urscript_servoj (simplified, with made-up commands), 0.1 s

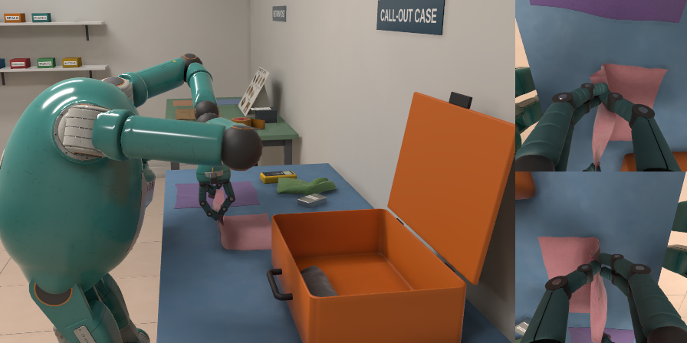R joints 91 40 -75 126 -99 90 105, 320 -37 901, 5 -1 -100, -100 0 -5, 0, tips 0 -9 145, 12 4 146, -12 4 146. L joints 101 72 -95 139 -98 70 89, 325 182 901, 6 0 -100, 100 1 6, 0, tips 0 5 144, 12 1 142, -12 -6 147. Torso joints 464. Base. Camera 238 -1470 1419, 13 95 -27, 99 -14 -1
right: servoj([1.5937, 0.7055, -1.3092, 2.2046, -1.7351, 1.5671, 1.8325])
right: rq_move(255)
right: set_thumb([0.000, -0.009, 0.145])
right: set_index([0.012, 0.004, 0.146])
right: set_middle([-0.012, 0.004, 0.146])
left: servoj([1.7682, 1.2621, -1.6522, 2.4254, -1.7049, 1.2173, 1.5580])
left: rq_move(255)
left: set_thumb([0.000, 0.005, 0.144])
left: set_index([0.012, 0.001, 0.142])
left: set_middle([-0.012, -0.006, 0.147])
set_torso([0.464])
set_base([0.000, 0.000, 0.0000])

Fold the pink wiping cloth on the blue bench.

right: servoj([1.5961, 0.7213, -1.3099, 2.2031, -1.7668, 1.5633, 1.8228])
right: set_thumb([0.000, 0.011, 0.134])
right: set_index([0.012, -0.011, 0.139])
right: set_middle([-0.012, -0.011, 0.138])
left: servoj([1.7686, 1.2546, -1.6459, 2.3969, -1.7237, 1.2202, 1.5414])
left: rq_move(254)
left: set_thumb([0.000, -0.013, 0.133])
left: set_index([0.012, 0.007, 0.139])
left: set_middle([-0.012, 0.012, 0.139])
